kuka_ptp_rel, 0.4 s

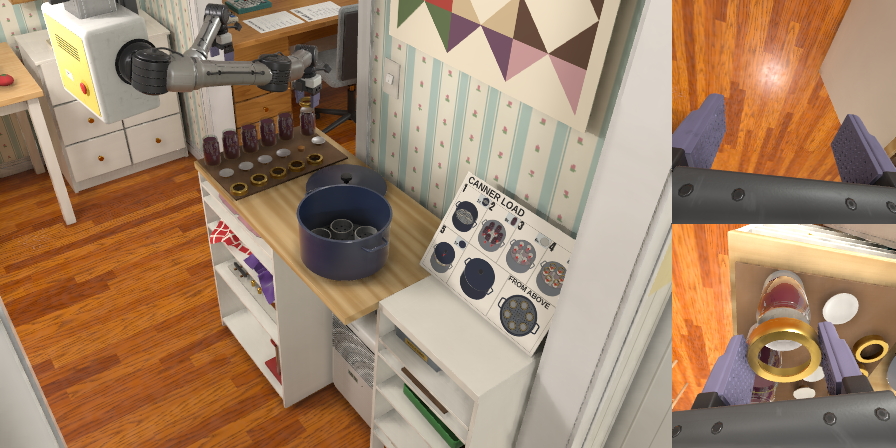R joints 76 13 -92 51 -98 77 -154, 665 -111 984, 0 0 -100, 23 -97 0, 56. L joints 46 -10 33 79 -33 -114 -33, 595 338 1024, 0 0 -100, 0 -100 0, 94. Torso joints 550. Base. Camera -654 -1792 2083, 52 60 -62, 76 -66 0

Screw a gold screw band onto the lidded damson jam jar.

R: PTP_REL {A1 -1.85, A2 -1.55, A3 -0.38, A4 -3.46, A5 -0.42, A6 -1.95, A7 -1.63}
R: GRIP(46.5)
